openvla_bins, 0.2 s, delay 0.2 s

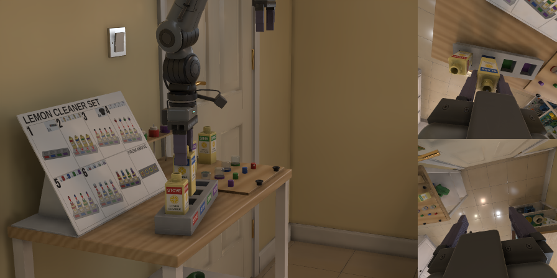R 205 -405 2334, 1 98 21, 43 -20 88, 94. L -59 42 1499, 1 98 21, 20 -21 96, 44. Base. Camera 505, -1 -98 -21

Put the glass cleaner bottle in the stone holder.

128 128 128 128 128 128 255 128 141 131 128 128 128 89 128 128 128
